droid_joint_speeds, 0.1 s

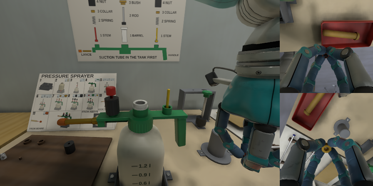R joints 97 55 -77 107 -75 88 -121, 425 -160 286, -1 0 -100, 97 24 -1, 12, tips 0 -12 123, 12 0 123, 0 13 123, -13 0 123. L joints 114 16 -98 100 -76 55 80, 336 -81 184, 5 -12 -99, 93 -35 9, 7, tips 0 8 123, 10 0 123, 0 -13 124, -11 0 123. Torso joints 434. Base. Head 22 17. Camera 164 34 322, 89 35 -30, 37 -93 0

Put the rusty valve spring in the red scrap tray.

[0.00, 0.00, 0.00, 0.00, 0.00, 0.00, 0.00, 1.00, 0.000, 0.000, 0.000, 0.000, 0.000, 0.000, 0.000, 0.000, 0.000, 0.000, 0.000, 0.000, -0.23, -0.56, -0.20, -0.36, -0.41, -0.33, 0.29, 1.00, 0.000, 0.000, 0.000, -0.004, -0.010, 0.000, 0.000, 0.000, 0.000, -0.001, -0.010, -0.009, 0.000, 0.000, 0.000, 0.00, 0.00, 0.00]
